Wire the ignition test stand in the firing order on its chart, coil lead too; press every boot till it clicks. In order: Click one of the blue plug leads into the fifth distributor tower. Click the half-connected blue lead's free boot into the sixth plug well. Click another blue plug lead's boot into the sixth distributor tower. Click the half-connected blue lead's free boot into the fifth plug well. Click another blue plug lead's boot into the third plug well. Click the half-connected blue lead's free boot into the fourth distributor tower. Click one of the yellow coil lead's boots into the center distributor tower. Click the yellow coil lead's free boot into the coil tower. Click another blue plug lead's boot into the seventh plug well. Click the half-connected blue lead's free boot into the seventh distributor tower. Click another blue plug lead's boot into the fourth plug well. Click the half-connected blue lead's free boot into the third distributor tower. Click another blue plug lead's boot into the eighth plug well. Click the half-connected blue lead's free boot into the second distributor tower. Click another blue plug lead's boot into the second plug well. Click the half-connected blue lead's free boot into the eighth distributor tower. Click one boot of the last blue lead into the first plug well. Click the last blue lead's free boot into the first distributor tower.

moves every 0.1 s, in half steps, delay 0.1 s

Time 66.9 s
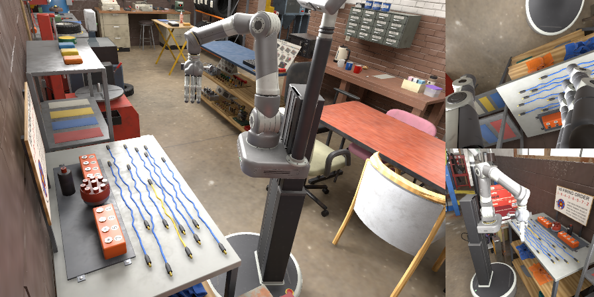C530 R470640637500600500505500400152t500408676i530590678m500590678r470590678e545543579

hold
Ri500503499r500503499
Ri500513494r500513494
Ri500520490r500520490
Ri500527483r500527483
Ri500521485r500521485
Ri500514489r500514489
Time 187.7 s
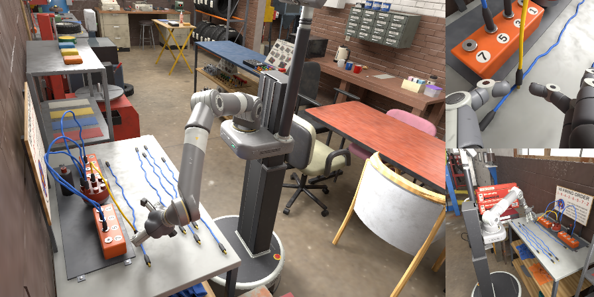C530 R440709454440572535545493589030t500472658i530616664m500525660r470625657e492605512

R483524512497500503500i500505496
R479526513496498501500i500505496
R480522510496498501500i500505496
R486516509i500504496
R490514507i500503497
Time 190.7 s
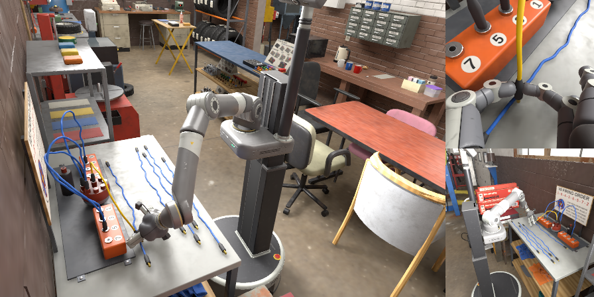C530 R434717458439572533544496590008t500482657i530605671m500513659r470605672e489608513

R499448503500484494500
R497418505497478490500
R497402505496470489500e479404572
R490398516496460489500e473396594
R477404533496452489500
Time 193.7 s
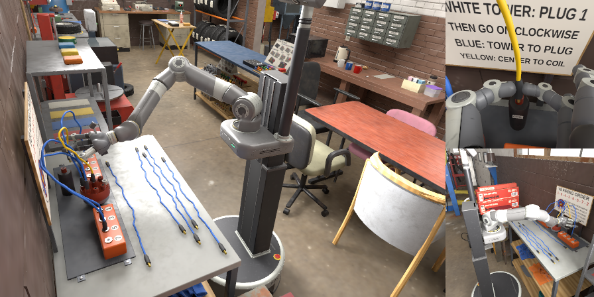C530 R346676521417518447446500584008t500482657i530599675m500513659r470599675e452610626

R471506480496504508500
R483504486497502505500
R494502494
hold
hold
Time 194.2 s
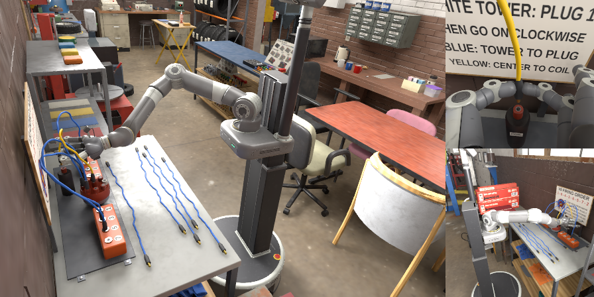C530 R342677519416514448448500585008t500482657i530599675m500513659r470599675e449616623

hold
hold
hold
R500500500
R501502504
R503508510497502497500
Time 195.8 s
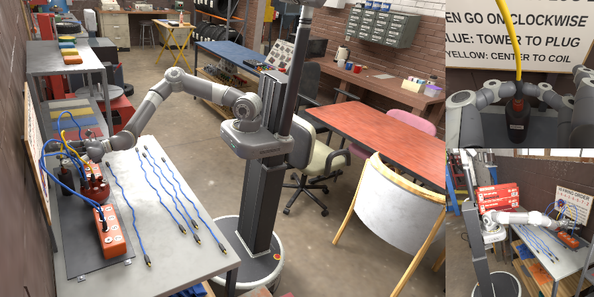C530 R343682520415514448448503586008t500482657i530599675m500513659r470598675e449621624

R501508502
R501506502
hold
hold
hold
R497510499
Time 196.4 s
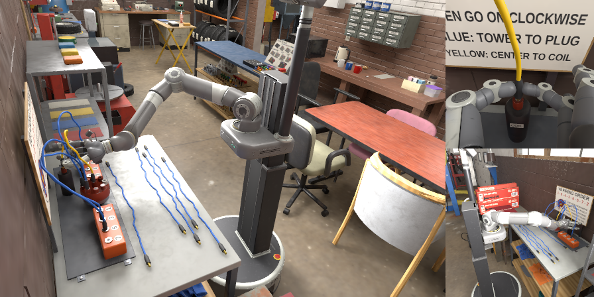C530 R343683520415514448448503586008t500482657i530599675m500513659r470597676e449621625

R496516499
R497522499
R498524501
R498528501499500498500
R500532500
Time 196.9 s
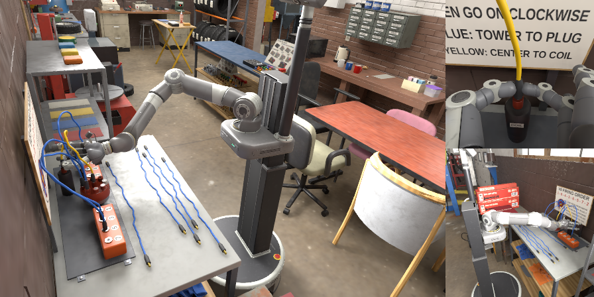C530 R342684520415513448448503586008t500482657i530599675m500513659r470597676e448623624

hold
hold
R498514501
R498508501
R500506500
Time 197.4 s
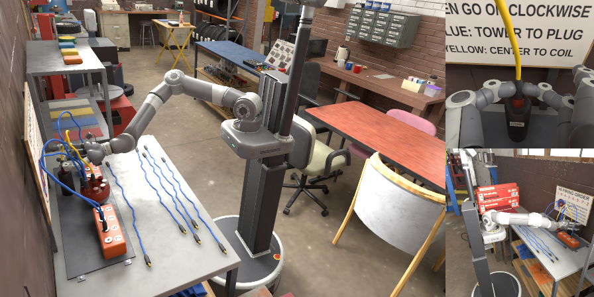C530 R342685520415514448448503586008t500482657i530599675m500513659r470597676e448623624

hold
hold
Rt500497500i500500499m500510504r500500499
Rt500490508i500501499m500512506
Rt500484511i500500499m500501504r500499499
Rt500484510i500497500m500494502r500497501
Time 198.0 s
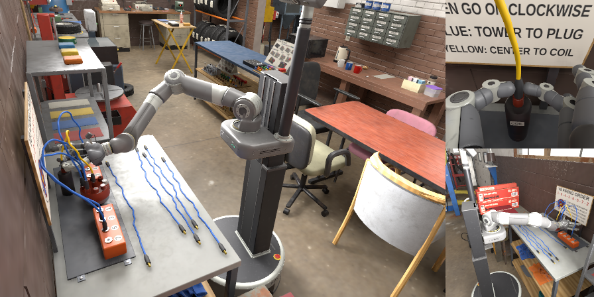C530 R342686520415515449448503586021t500477661i530599674m500521664r470597675e448624624

Rt500493506i500497501m500494502r500495501
Rt500501502i500495502m500494502r500494502
Rt500505500i500494502m500494502r500495501
Rt500505498i500495501m500494501r500495501
R501500497i500496501m500493501r500495501
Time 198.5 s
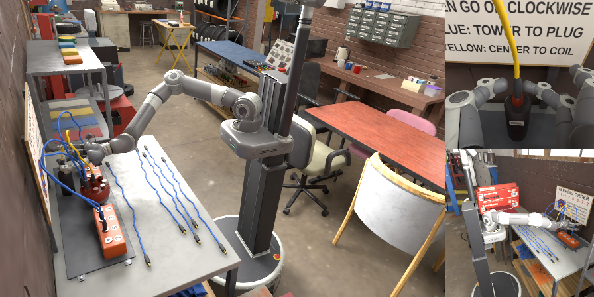C530 R342686520415514449449503586020t500469668i530592677m500512667r470589677e448624624

Ri500495501m500493501r500495501
Rt500500501i500495501m500493501r500495501
Rt500498502i500495501m500494501r500495500
R505500496t500498503i500495500m500496502r500495500
R516498505t500497503i500495500m500500503r500495500
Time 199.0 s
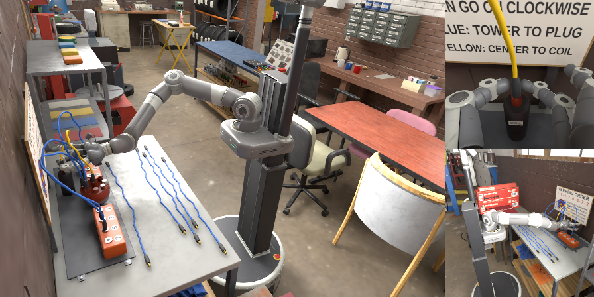C530 R342686520415514449449503586016t500470669i530585678m500510672r470581678e448624624

R532494515t500496503i500495500m500505504r500494500
R548492527t500495503i500494500m500510504
R560490536501500502500t500494503i500494500m500514504
R567490546t500495503m500509503
R576488549t500496502m500500501
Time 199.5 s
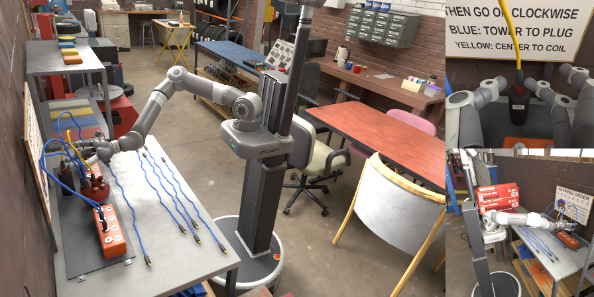C530 R354684526415514449449502586037t500463674i530575678m500523679r470575678e454619635

R581488552m500495499
R576488547503498501500m500495499
R546494527t500499500m500497499
R513498508
hold
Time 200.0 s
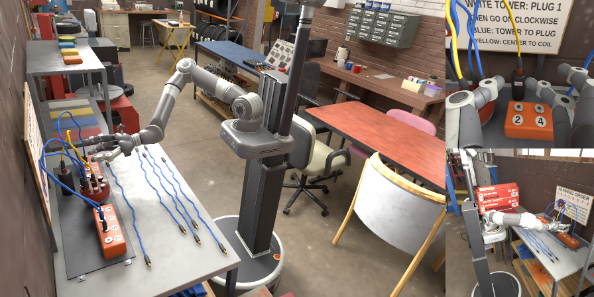C530 R372682537416514448448501585036t500460676i530575678m500520678r470575678e462614646

hold
R518496509501506497500t500496494i500529493m500516497r500529493
R535492518502510493500t500500489i500550479m500515482r500550479
R552488519503514489500t500505483e517452501
R566486515503518484500t500508487m500503487
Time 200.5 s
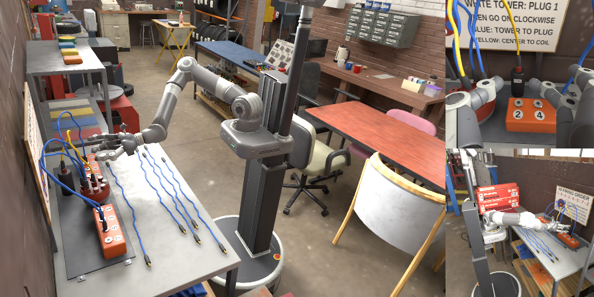C530 R376681540414518453452502588047t500460668i530612666m500530667r470612666e464608647

R581490498504520478500m500495496
R591496482502520472500t500504497
R588504468501522470500t500502500
R584508459501522468500t500504502m500495500
R582512449500522466500t500507501m500495500
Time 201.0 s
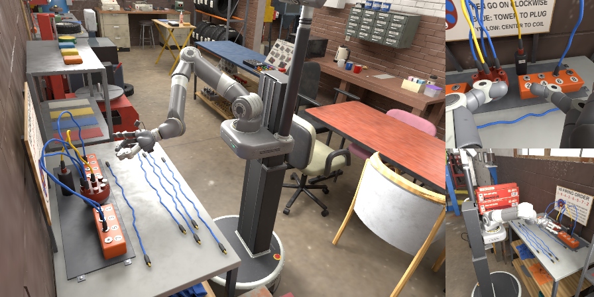C530 R399680536413539469471511595034t500468657i530624657m500526660r470624657e463596637

R584512442500524466500t500505500
R585514436497526465500t500504500
R585516431497528463500t500503500e480470389
R590518426498530459500t500499500m500498500e486474381
R594520420497532457500t500503498i500496504m500492497r500496503e489478380
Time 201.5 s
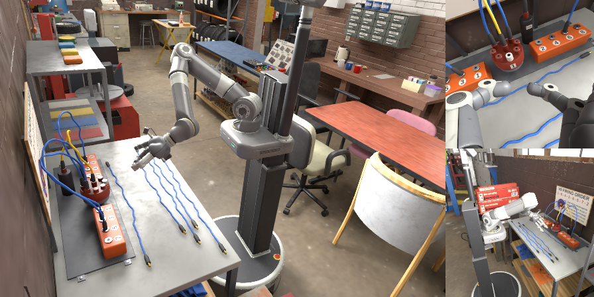C530 R422685520425565486499519598023t500475658i530624657m500522660r470624657e457588609

R592520419497534457500t500501499i500500501m500498499r500500501e494488387
R587524422497534457500t500502500i500501499m500502501r500501499e495502397
R585526423496534455500e495514409
R581526424494534456500e494524420
R578530427494534456500i500503497e490534430
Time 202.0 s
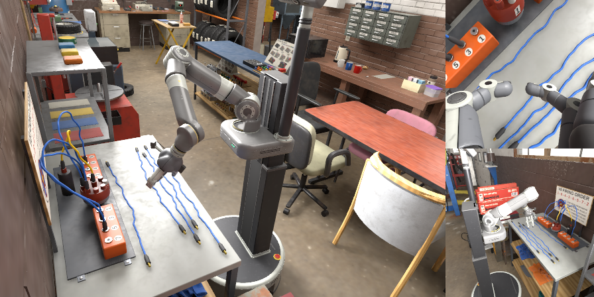C530 R447692499455589503537516591021t500476657i530622659m500521660r470624657e455589581

R575532430492534456500e487542439
R571536432491536457500e484552450
R567542435489534459500i500504496e482560462
R559546442486532462500e478564478
R550548451485532465500e477564493
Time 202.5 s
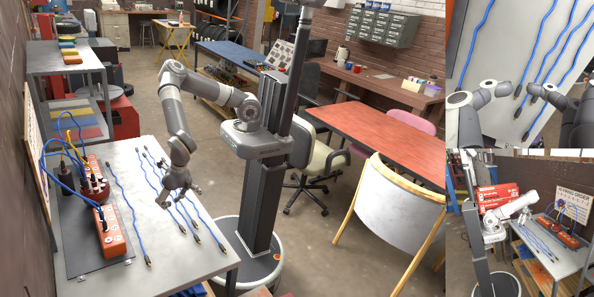C530 R467702480493600504568502573021t500477657i530622659m500521660r470624657e451602568

R533548466485530471500e476562510
R519544479485526478500
R508526491489516487500
hold
R500502500
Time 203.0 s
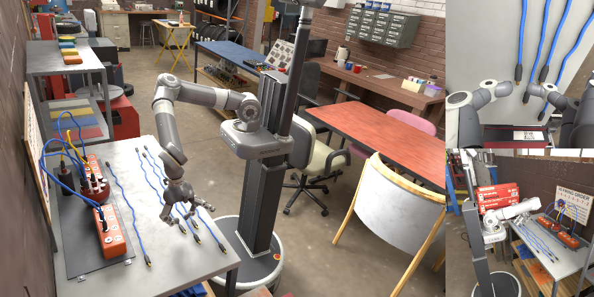C530 R474712473513599493582493556021t500477657i530622659m500521660r470624657e447613570

hold
hold
hold
R499518503499502498500
R495536504499504498500
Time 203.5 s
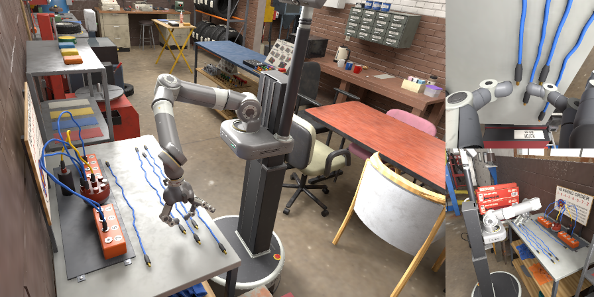C530 R474713473513599492582494556021t500477657i530622659m500521660r470624657e447614571

R495538504
R498530501500502500500e495522497
R501524502e496520499
R500522500
R500518500
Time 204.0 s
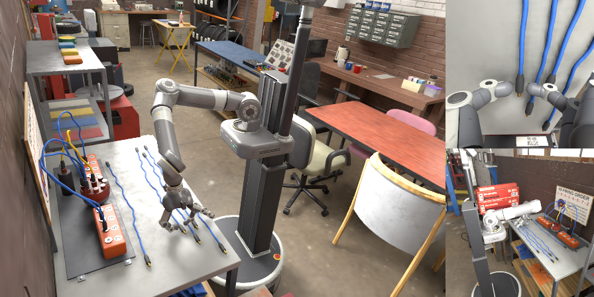C530 R474722474514599492584493554021t500477657i530622659m500521660r470624657e446619570

R500512500
R500506500
hold
hold
Rt500499501
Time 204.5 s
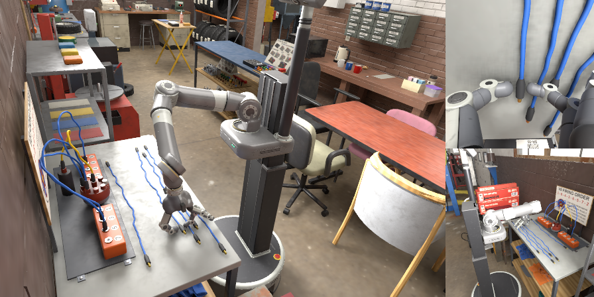C530 R474724474514599492584493555021t500477657i530622659m500521660r470624657e445620570

Rt500504501i500503497m500495500
hold
Rt500504501m500495500
Rt500503500i500503497m500495500
Rt500503500m500495500
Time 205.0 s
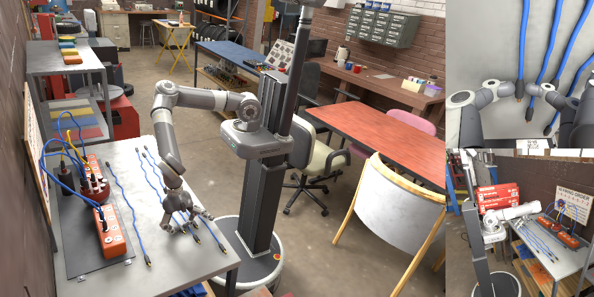C530 R474724474514599492584493555013t500481658i530621660m500517660r470624657e445620570

Rt500499500m500499499
Rt500505497i500502498m500490494r500497503
Rt500511494i500498501m500481489r500494505
R498504501t500515492i500495504m500475485r500493506
Ri500494505m500477486r500492506
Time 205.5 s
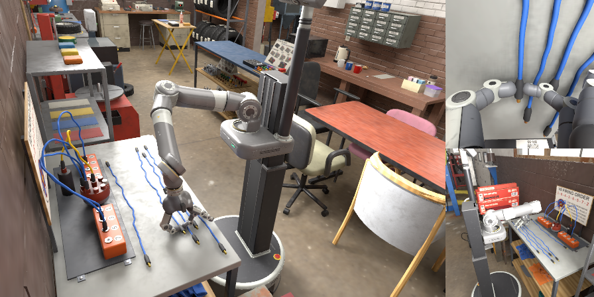C530 R474724474514599492583493555008t500483657i530615665m500514658r470619661e445620570

Ri500495503r500492506
Rt500514492i500495503m500477486r500492506
Ri500495504r500492505
Ri500492505r500492505
Rr500492505
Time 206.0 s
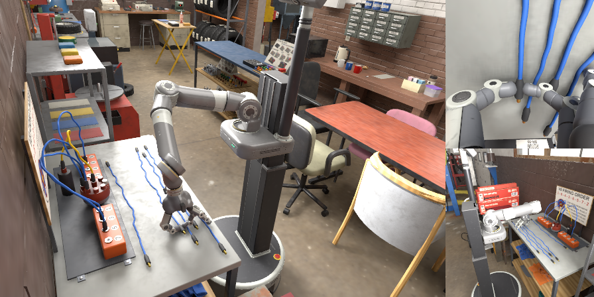C530 R474724474514599492584492554008t500483657i530613667m500514659r470607670e445620570

Ri500513489r500514490
Ri500513489r500514490
Ri500513489r500514490
Ri500505495r500510491
Ri500500501
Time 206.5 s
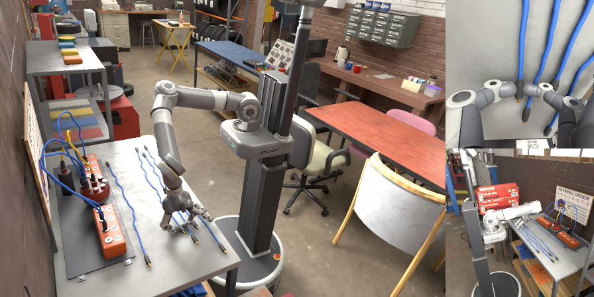C530 R474724474514599492584492555007t500483657i530625656m500514659r470623658e445620570

R500502500r500504496
hold
hold
hold
hold
R499478498503498501500
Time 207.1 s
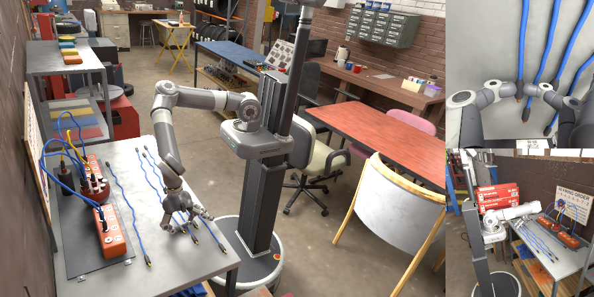C530 R474724474514599492584493555007t500483657i530623658m500514659r470624657e445620570

R496450495506494506500e511462488
R487428485511488515500e523444466
R478422478514482523500e534434447
R469430468518476532500e545436429
R463442463521474540500e555446416
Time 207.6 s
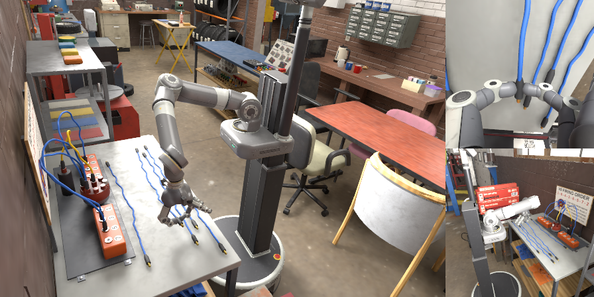C530 R469708470501600501578498563007t500483657i530623658m500514659r470624657e452606559

R464454459521474541500e558460412
R463464461521474541500e558472417
R461472462522474543500e556484419
R461478462522476543500e556496424
R460482460520476544500e554506426
